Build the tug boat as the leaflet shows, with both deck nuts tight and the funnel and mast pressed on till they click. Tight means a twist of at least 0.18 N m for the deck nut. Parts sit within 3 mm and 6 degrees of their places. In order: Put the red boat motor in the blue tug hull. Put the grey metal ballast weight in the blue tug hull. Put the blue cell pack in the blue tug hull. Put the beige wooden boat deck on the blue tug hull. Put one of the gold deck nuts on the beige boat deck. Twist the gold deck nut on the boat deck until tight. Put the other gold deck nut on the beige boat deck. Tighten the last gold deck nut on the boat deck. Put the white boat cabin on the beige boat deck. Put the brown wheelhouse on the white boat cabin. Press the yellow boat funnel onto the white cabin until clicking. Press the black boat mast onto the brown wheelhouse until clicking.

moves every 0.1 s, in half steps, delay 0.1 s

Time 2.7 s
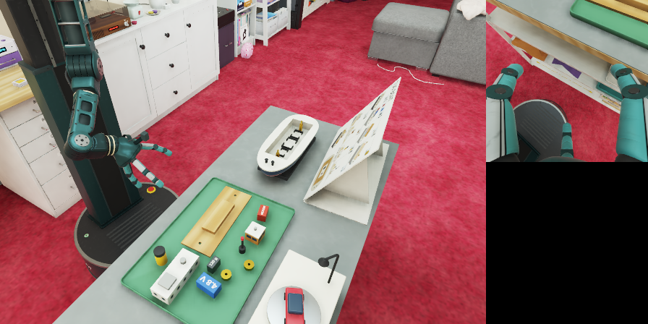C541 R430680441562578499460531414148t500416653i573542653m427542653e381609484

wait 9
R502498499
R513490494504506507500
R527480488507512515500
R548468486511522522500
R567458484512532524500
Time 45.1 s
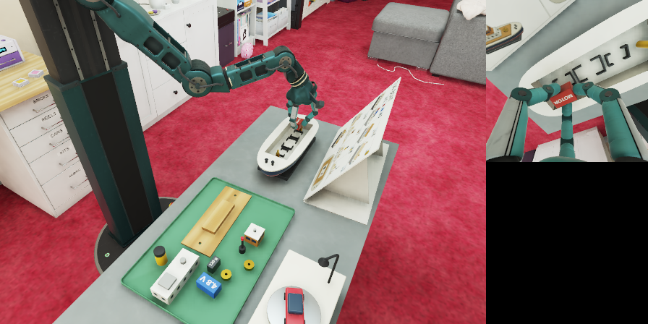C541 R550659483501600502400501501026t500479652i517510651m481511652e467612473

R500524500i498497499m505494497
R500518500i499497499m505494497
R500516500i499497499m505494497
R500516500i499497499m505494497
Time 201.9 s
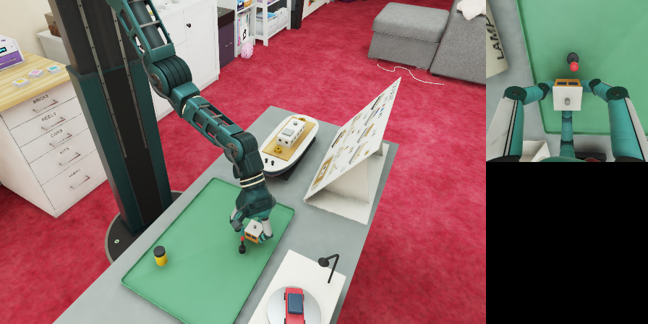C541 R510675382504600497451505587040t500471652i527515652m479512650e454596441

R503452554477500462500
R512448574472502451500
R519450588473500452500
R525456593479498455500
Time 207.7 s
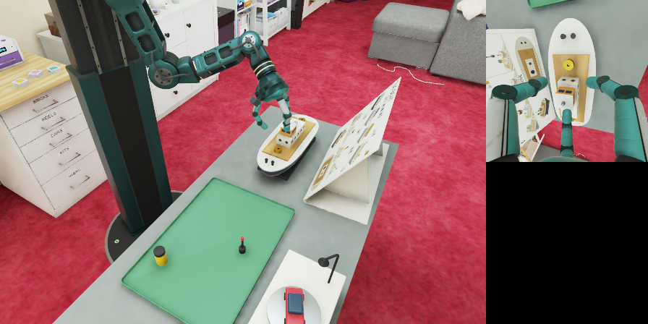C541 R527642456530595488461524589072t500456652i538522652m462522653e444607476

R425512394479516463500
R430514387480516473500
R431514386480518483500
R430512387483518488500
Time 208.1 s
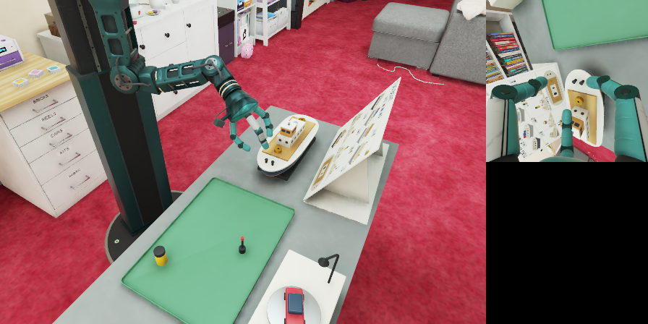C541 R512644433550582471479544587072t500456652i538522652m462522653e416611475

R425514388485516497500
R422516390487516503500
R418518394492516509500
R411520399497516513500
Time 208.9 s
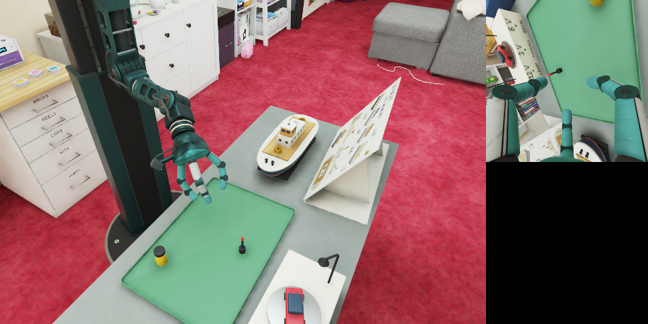C541 R476651390534584457493548588072t500456652i538522652m462522653e413610482

R407534413529514525500
R415540417537512526500
R432542424543510527500
R449540433543510527500
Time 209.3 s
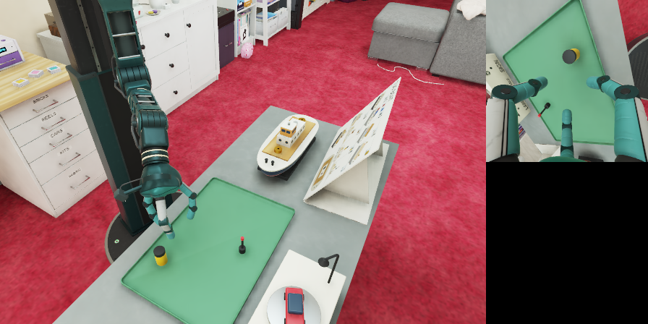C541 R456660373515596476495525597072t500456652i538522652m462522653e422611468

R469532450536510522500
R483524467526508515500
R493512485513504510500
R497502497
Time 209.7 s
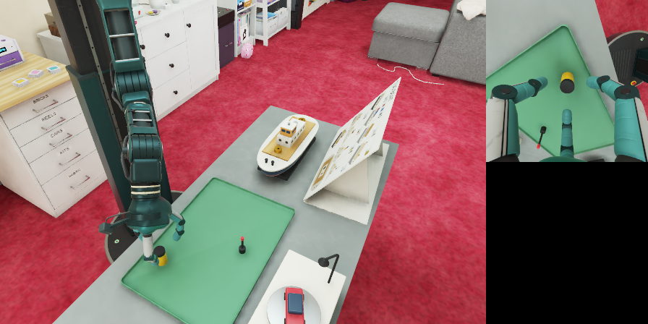C541 R449666364500600500499500600072t500456652i538522652m462522653e428605446

R500500503500500500500
hold
hold
R500514497t500503500i498499500m502499500
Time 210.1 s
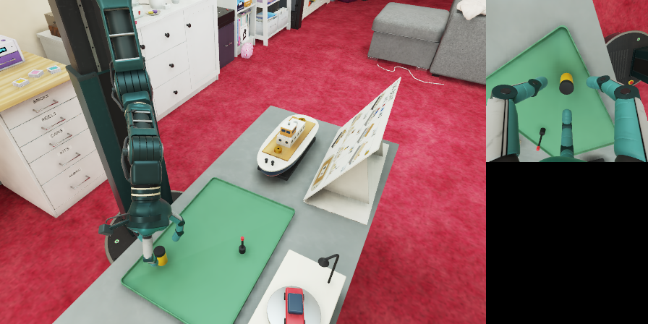C541 R449666364500600500499500600072t500456652i538522652m462522653e429605444

R500528497t500508500i493496500m507496500
R500532500t500512500i490494500m510494500
R498528501t500512500i490494500m511494500
R500524500t500512500i490494500m511494500
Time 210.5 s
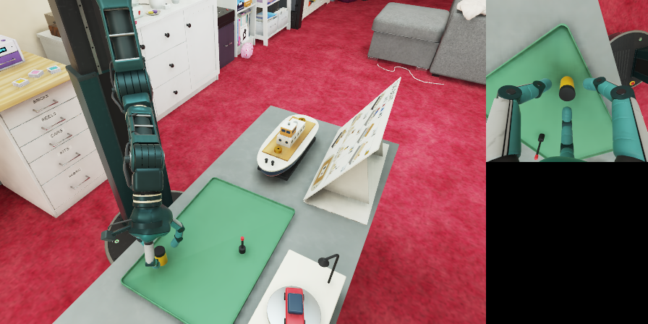C541 R449672364500600500499500600055t500465652i531518652m469518653e429604443

R500520500t500512500i490494500m511494500
R502512499t500512500i490494500m511494500
R500506500t500505500i490494500m510494500
Rt500505500i495497500m505497500
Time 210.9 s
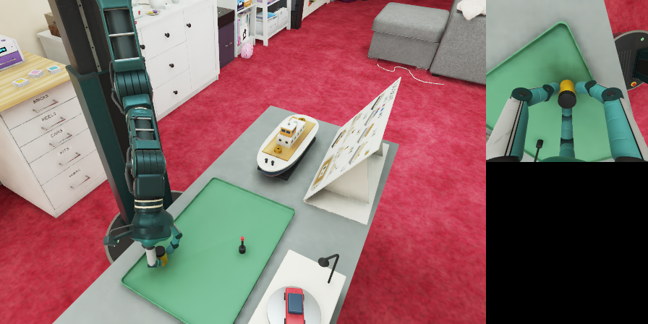C541 R449675363500600500499500600028t500480653i520511653m481511653e429604443

Rt500501499i499499499m502499499
Rt500508496i491495495m510494494
R500502500t500514493i483490490m518489489
R502498499t500518492i478487487m522487486
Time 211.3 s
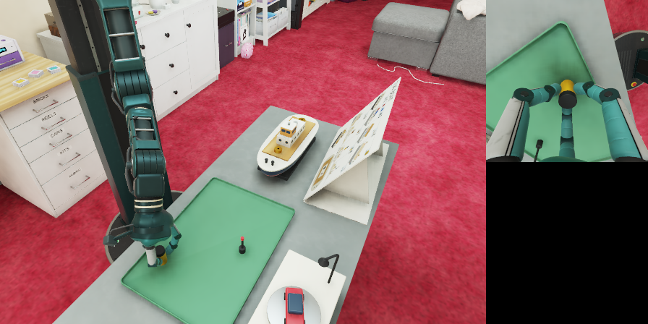C541 R449676364500600500499500600024t500481652i518510652m483510653e429604443

R500486500497500500500t500517492i479488488
R501472502t500516492
R501458504496498498500
R502448506493498495500
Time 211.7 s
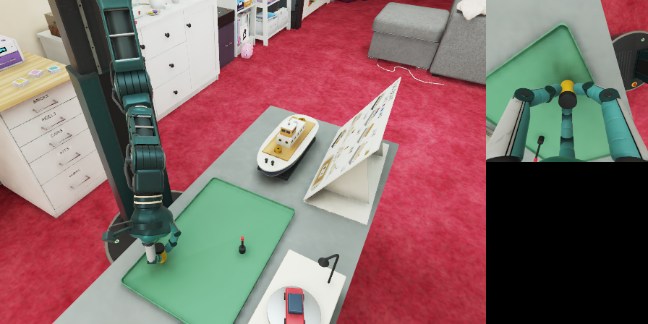C541 R449672364500600499499501600022t500482652i517510652m483510652e429605444

R505438512488498492500
R508432519485498489500
R519430529479494484500
R530434540471492480500
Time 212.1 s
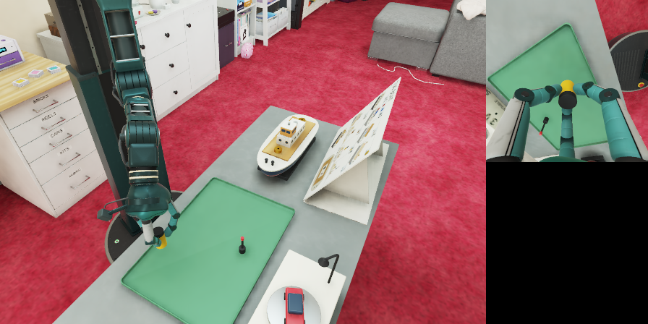C541 R451658366507599489497511599022t500482652i517510652m483510652e426607452

R547442557467492476500
R562450571465490474500
R576460580467490476500
R587466583474490478500
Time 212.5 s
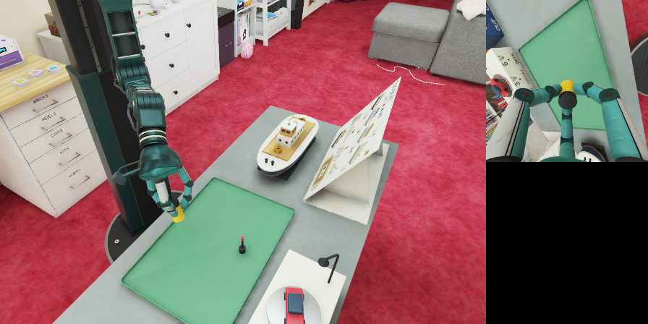C541 R462646378525591466495536593022t500482652i517510652m483510652e421611471

R593472584479488481500
R593474584483488483500
R589476585489488483500
R588478588493488485500
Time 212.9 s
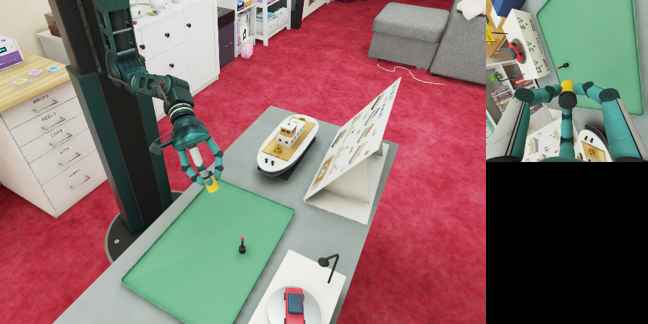C541 R482639396539581455494551586022t500482652i517510652m483510652e412610482

R585482593495490488500
R582486596498490488500
R577490600501490489500
R574496602502490490500
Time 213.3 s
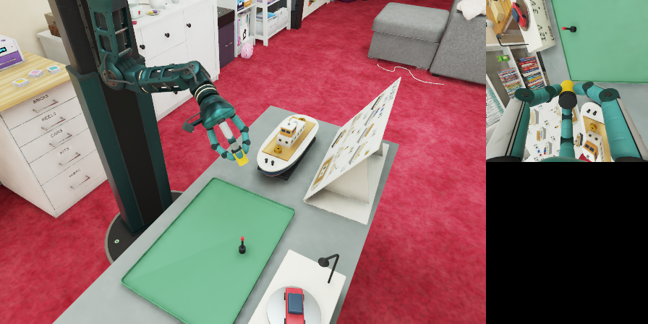C541 R500635416549575456492554583022t500482652i517510652m483510652e409610479

R570504606505490493500
R567508608509492495500
R564508608513494500500
R565508610517494504500
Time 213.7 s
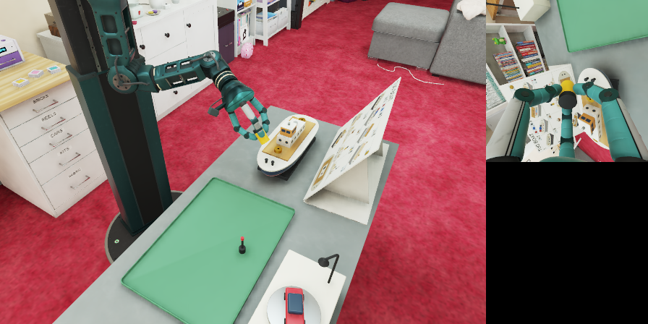C541 R515635439555574461490552585022t500482652i517510652m483510652e414611475

R567504608522496511500
R570498606525498521500
R574492595530500533500
R576490585532504541500
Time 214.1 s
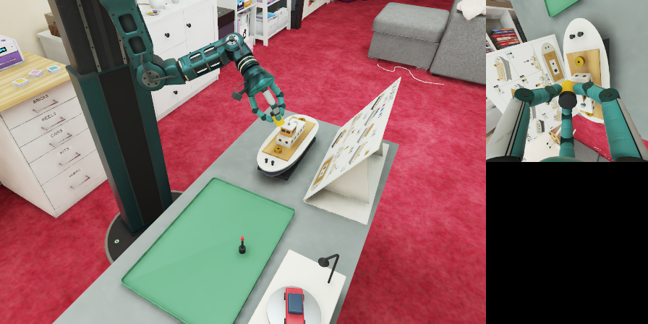C541 R529636462548584474484537591022t500482652i517510652m483510652e432610477

R572498568531506547500
R566510552528506549500
R552524532523506543500
R537532519518504534500
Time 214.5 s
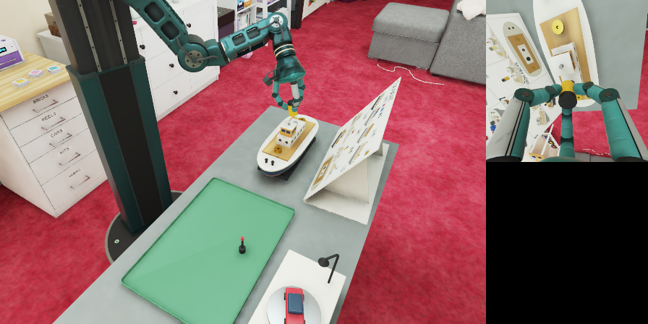C541 R543637476516598492481511597022t500482652i517510652m483510652e464598484

R522532508513504525500
R514526504508502516500
R505516503
R501506502
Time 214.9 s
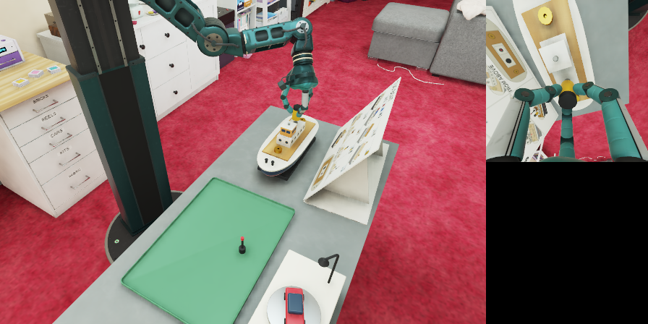C541 R547643478499600500482500598022t500482652i517510652m483510652e479586485

hold
hold
R499506498502502499500
R497510497
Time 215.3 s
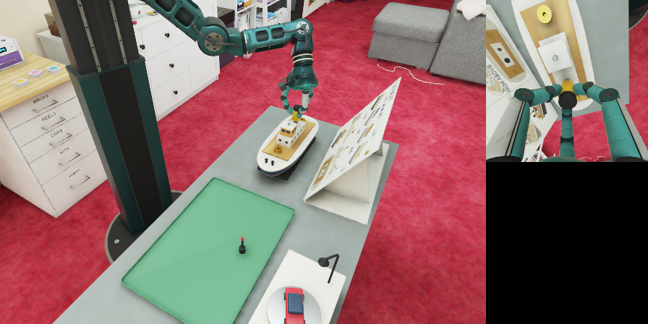C541 R547644478499600500482500598022t500482652i517510652m483510652e479585485

R497510497
R499506498
R500508500
R500512500
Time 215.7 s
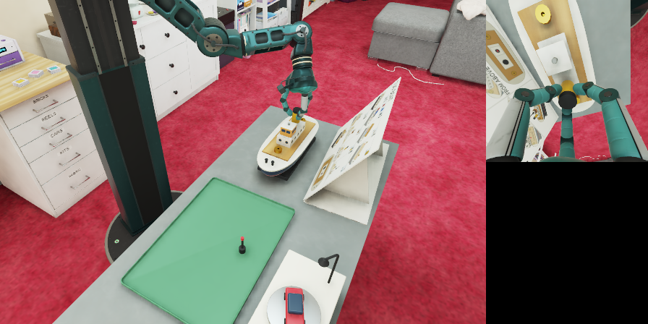C541 R547646478499600501483499598022t500482652i517510652m483510652e479586484

R500512500
R500514500
hold
R500502500
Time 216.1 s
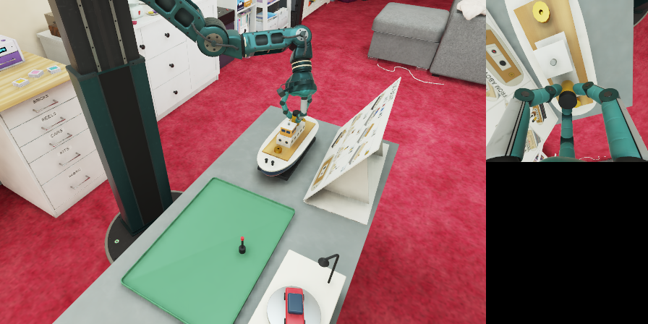C541 R547649478499600501483499598022t500482652i517510652m483510652e479586484

hold
hold
R500508500
R500516500
R500520500
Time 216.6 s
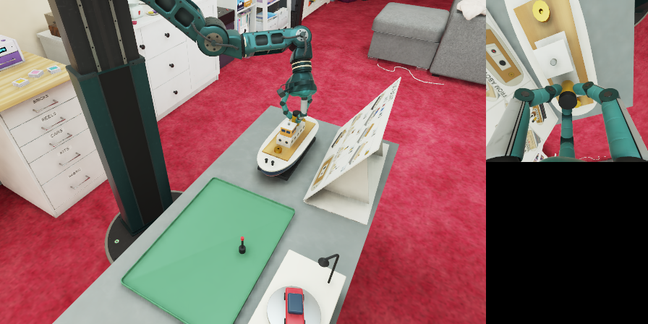C541 R547649478500600501483499598022t500482651i517510652m483510652e479585484

R497526500500500500500m520487488
R500530500
R500530500
hold
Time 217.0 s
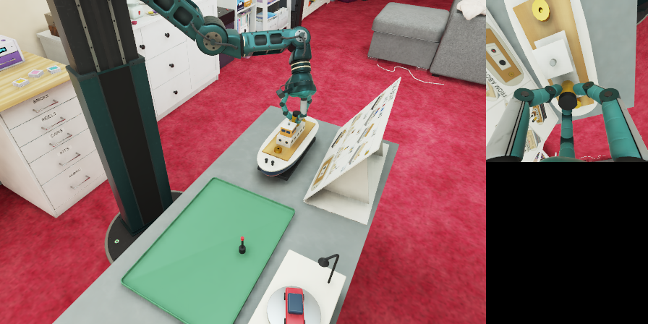C541 R547649478501600500483500598022t500482651i517510651m483510651e480585484

hold
R499518498
R499508498
R500498500
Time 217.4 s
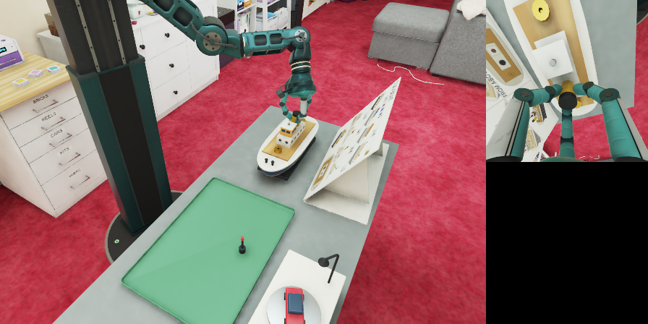C541 R547649478501600501482500598022t500482651i517510651m483510652e479585484

R500490500
R499490498
R497492500
hold
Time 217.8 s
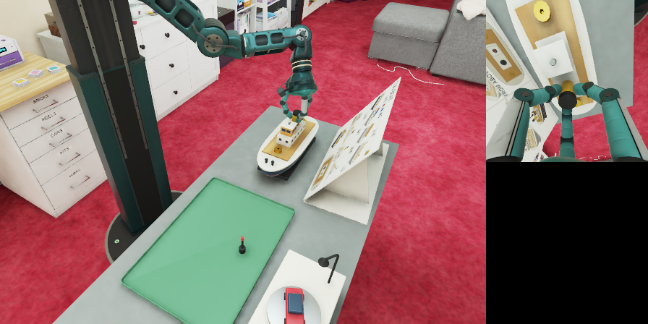C541 R547648477500600501483499598022t500482651i517510652m483510652e479586484

hold
hold
R502504499
R502508499
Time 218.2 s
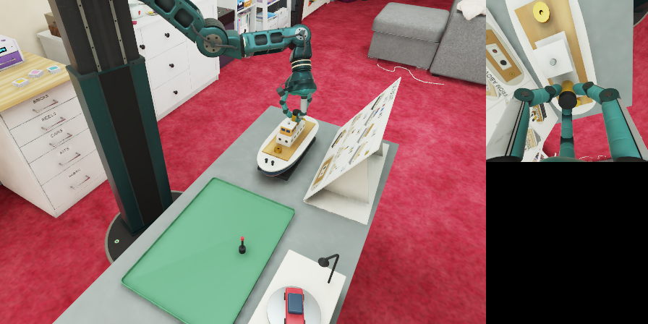C541 R547648478500600501483499598022t500482651i517510652m483510652e479586484

R500506500
hold
hold
Rt500508497i489494495m511493495
Rt500499500i499500500m501500500
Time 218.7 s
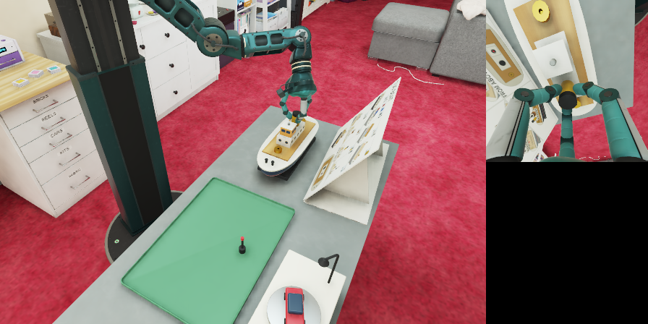C541 R547649478500600501483499598022t500482651i517510652m483510652e479586484

Ri501500500m499500500
R500500500t500499500i501501500m499501500
Rt500499499i501501499m499501499
Rt500498500i502501500m498501500
Rt500493500i506503500m495503500
hold
Ri503502500
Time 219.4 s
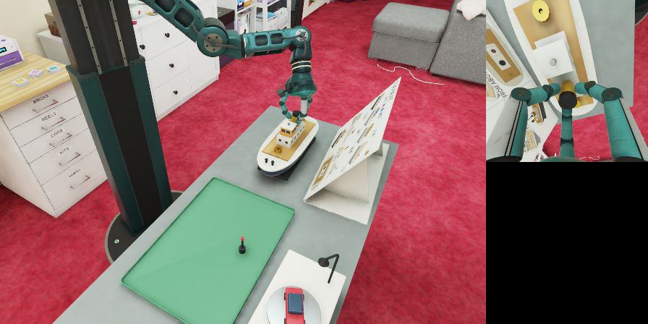C541 R547649478500600501483499598031t500477652i521512652m479512652e479586484

hold
R500492500t500499500
R499478498t500499501
R499466496498500494500
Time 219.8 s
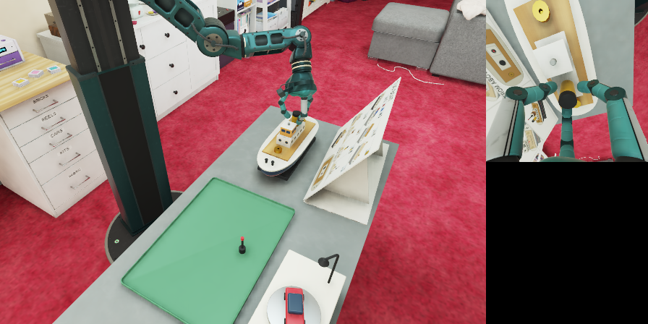C541 R547648478500600501483499598039t500473652i524514652m476514652e479586484

R495458488496500483500
R488460473493498470500
R477468454488498458500
R467482429483500449500
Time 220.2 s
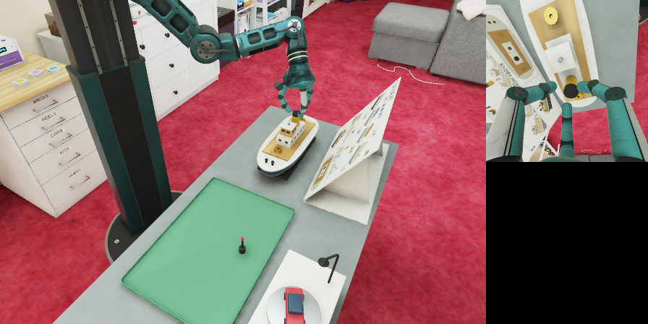C541 R547640475512599498482504598040t500472653i524514652m476514652e472592483

R455498405481500446500
R446510391480502451500
R443518384480502460500
R440522381480502470500
